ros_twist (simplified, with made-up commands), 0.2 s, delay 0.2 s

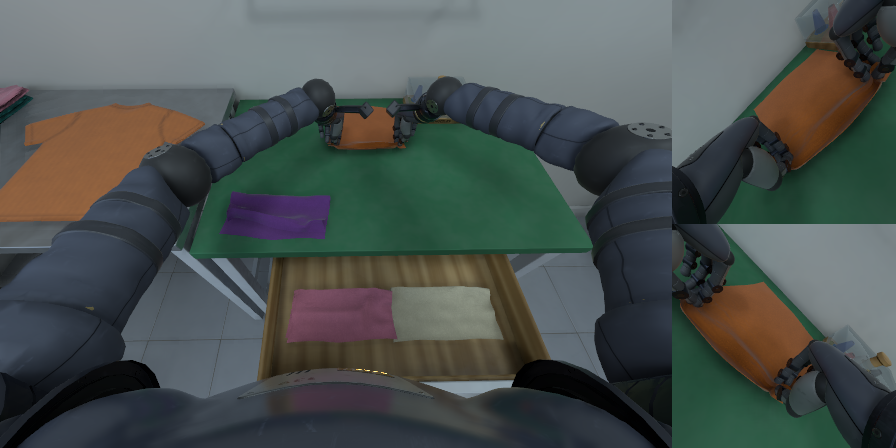R 726 -186 774, 1 1 -100, 97 23 2, 1, tips 14 36 121, 21 49 125, 4 56 122, -13 51 122, -28 53 110. L 720 -1 774, 1 -1 -100, -98 21 -2, 0, tips 16 -44 118, 20 -49 124, 5 -52 122, -12 -51 122, -28 -53 109. Base. Head 0 57. Camera 117 0 1264, 54 0 -84, 0 -100 0

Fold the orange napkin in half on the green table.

right_twist: {linear: {x: -0.003, y: -0.002, z: -0.001}, angular: {x: 0.00, y: 0.00, z: 0.00}}
right_gripper: {position: 0.000}
right_thumb: {thumb_x: 0.000, thumb_y: 0.005, thumb_z: -0.002}
right_index: {index_x: 0.000, index_y: 0.000, index_z: 0.000}
right_middle: {middle_x: 0.000, middle_y: -0.005, middle_z: -0.001}
right_ring: {ring_x: 0.000, ring_y: 0.000, ring_z: 0.000}
right_little: {little_x: 0.000, little_y: 0.000, little_z: 0.000}
left_twist: {linear: {x: -0.006, y: -0.001, z: -0.005}, angular: {x: 0.00, y: 0.00, z: 0.00}}
left_gripper: {position: 0.000}
left_thumb: {thumb_x: -0.002, thumb_y: -0.011, thumb_z: -0.003}
left_index: {index_x: -0.003, index_y: 0.013, index_z: -0.007}
left_middle: {middle_x: 0.003, middle_y: 0.015, middle_z: -0.001}
left_ring: {ring_x: 0.000, ring_y: 0.005, ring_z: 0.000}
left_little: {little_x: 0.000, little_y: 0.005, little_z: 0.000}
cmd_vel: {linear: {x: 0.000, y: 0.000}, angular: {z: 0.00}}
head: {pan: 0.00, tilt: 0.00}
